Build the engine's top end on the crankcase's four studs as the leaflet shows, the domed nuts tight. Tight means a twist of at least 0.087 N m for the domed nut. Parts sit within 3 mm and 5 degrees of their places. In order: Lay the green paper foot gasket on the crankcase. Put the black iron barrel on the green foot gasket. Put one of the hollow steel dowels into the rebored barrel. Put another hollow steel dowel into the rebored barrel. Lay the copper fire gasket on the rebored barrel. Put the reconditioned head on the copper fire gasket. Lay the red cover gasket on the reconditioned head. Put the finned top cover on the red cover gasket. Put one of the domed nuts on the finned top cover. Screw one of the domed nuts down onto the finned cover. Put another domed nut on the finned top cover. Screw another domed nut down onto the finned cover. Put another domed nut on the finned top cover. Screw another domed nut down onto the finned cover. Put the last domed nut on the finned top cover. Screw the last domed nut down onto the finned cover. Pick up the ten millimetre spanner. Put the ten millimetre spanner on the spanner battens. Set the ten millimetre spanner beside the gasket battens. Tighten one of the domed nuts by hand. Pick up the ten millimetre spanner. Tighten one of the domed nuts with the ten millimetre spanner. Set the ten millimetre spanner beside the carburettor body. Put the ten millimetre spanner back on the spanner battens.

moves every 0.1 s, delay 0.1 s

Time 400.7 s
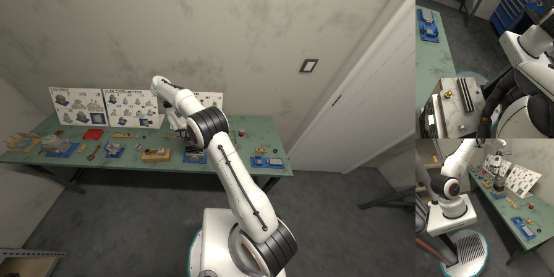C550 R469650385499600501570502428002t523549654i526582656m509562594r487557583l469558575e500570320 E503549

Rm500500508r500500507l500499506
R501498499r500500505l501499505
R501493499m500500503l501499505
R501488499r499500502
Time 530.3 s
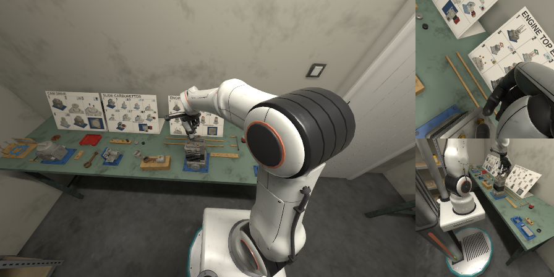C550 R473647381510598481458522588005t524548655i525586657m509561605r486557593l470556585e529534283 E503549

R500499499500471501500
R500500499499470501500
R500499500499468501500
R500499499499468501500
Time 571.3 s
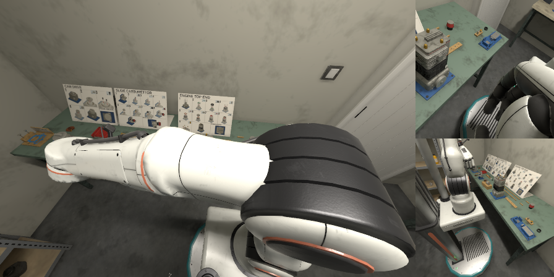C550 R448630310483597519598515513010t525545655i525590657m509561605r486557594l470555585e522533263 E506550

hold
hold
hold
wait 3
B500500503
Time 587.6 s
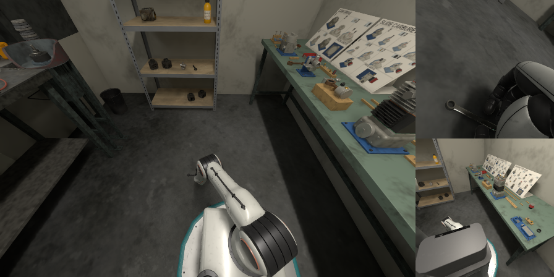C550 R491808401502600506527494596010t525545655i525590657m509561606r486557594l470555585e502649333 E503549

R501500500
R500501500
hold
hold
hold
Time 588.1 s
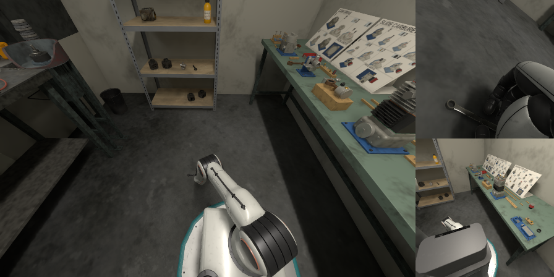C550 R491808401502600506527494596010t524545655i525590657m509561606r486557594l470555585e502649333 E503549

hold
Rt500502500i500498500
Rt500504500i500495500
hold
R501500500t500503500i500495500
Rt500502500i501495500
R500500499t500502500i501495500
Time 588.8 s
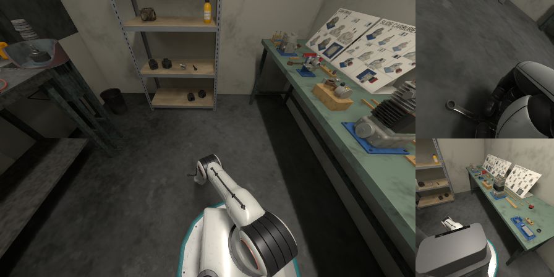C550 R491808401502600506527494596004t524549655i525586657m509561606r486557594l470555585e502649333 E503549

Rt500503500i501494499
Rt500503500i500494499
Rt500504500i500494500
Ri500495500
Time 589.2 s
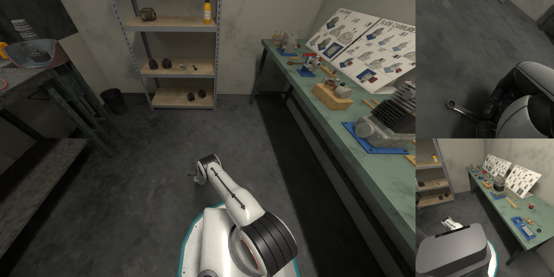C550 R491808401502600506527494596000t524551655i526580657m509561605r486557594l470555585e502649333 E503549

Rt500504500i501495500
Rt500500499i500498499
Rt501503497i501496497m500500496r500500496l500501497
Rt501502498m500499495l501500496
Rt501504499i501495498r500500496
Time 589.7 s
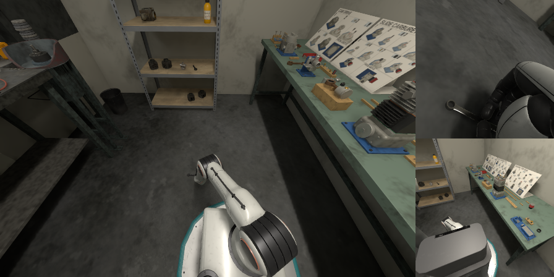C550 R491808401502600506527494596000t524553654i526578657m509561605r486557593l470555584e502649333 E503549

Rm500500495r500500496l501501496
Rm500500495r500500496l501501496
Rr500500496
Rm500500496r500501496l500501497
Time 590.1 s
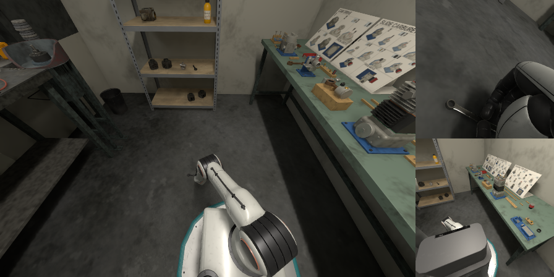C550 R491808401502600506527494596000t524553655i526578657m509561598r486557587l470556579e502649333 E503549

hold
Rm500501497r499501497l500501498
Rm500501498r499502498l500501498
R500497500
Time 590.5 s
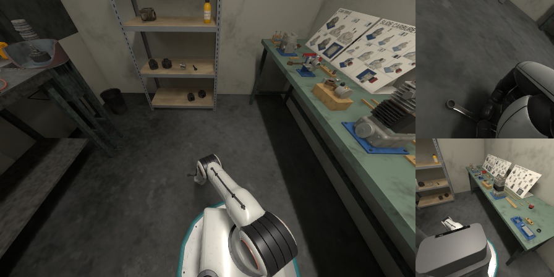C550 R491808401502600506527494596000t524553655i526578657m509561594r486558584l470558576e502649333 E503549

R500493499m500501498r500502499
R500488500
R500485501
R500485501
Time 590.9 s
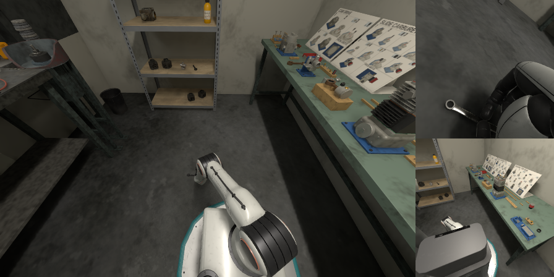C550 R491806400502600506527494596000t525553655i526577657m509563591r486560582l469558574e502646334 E503549

R500487501
R500492500
hold
R501499500
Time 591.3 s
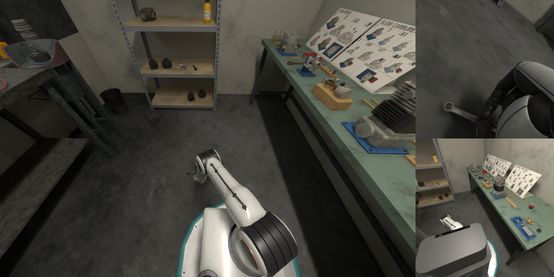C550 R491801401502600506527494596000t524553655i526576657m509563591r486560582l469558574e501641335 E503549

Rt500505497r499501499
hold
hold
R500498500
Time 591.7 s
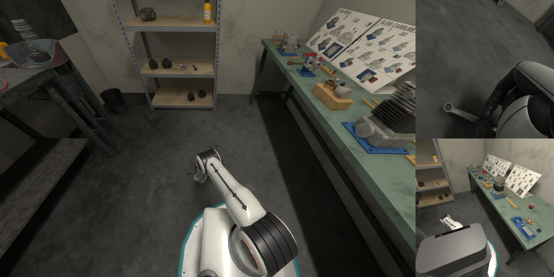C550 R491801401502600506527494596000t524553655i526576657m509563591r486560581l469558574e501641335 E503549

R500496500
R500492500e500494500
R500489500e500490500
R499486500e500487500
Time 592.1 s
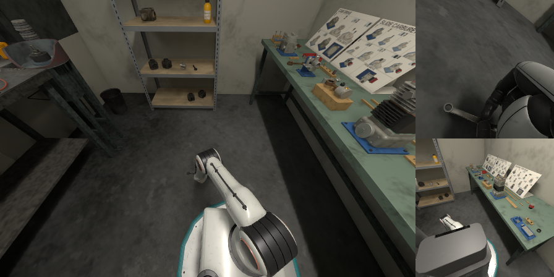C550 R491800401502600506527494596000t524552655i526576657m509563591r485560581l469558574e501640335 E503549

R500484499e500485500
R500479500e500481500
R500477500e500478500
R500475500e500476501
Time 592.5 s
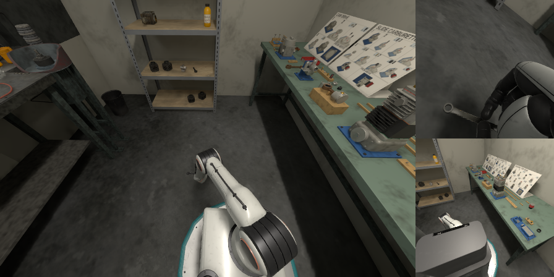C550 R491800401502600506527494596000t524552655i526576657m509563591r485560581l469558574e501640336 E503549

R500476500e500477501
R500477500e500478501
R500481499e500482500
R500482500e501483500
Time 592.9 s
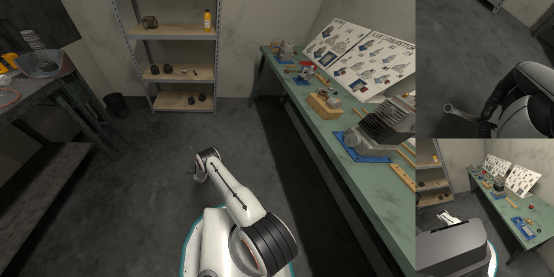C550 R491799401502600506527494596000t524552655i526577657m509563591r485560581l469558574e501638336 E503549

R501482500e501483500
R501481500e501482500
R500480499t502505497i500497499e500481500
R500480500e500481500
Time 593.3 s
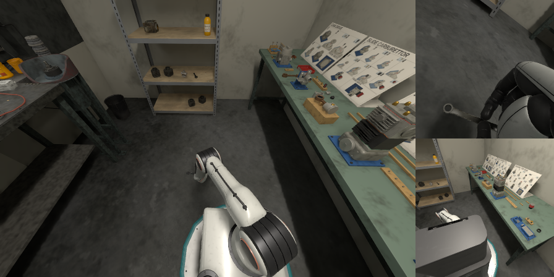C550 R491799401502600506527494596000t524552655i526577657m509563591r485560581l469558574e501639336 E503549

R500480500e500482500
R500480500e500482500
R500480500e500482500
R500480500e500482500
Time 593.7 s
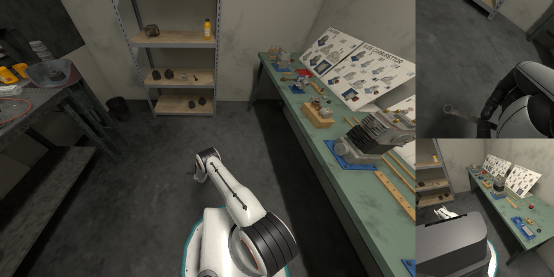C550 R491799401502600506527494596000t524552655i526577657m509563591r485560581l469558574e501639336 E503549

R500480500e500481500
R500482500e500483500
R500483499e500484500
R501481499e500482500
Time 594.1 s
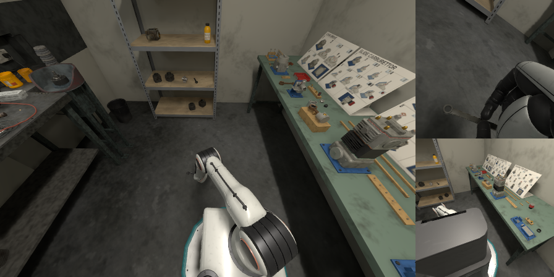C550 R491799401502600506527494596000t524552655i526577657m509563591r485560581l469558574e501639336 E503549

R501479500e500480500
R500481500e501482500
R500481500e500482500
R500482499e500483500
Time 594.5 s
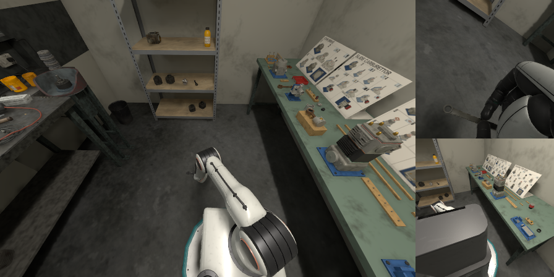C550 R491799401502600506527494596000t524552655i526577657m509563591r485560581l469558574e501639336 E503549

R500482500e500483500
R500483499e500484500
R500483500e501484500
R500481500e501483500
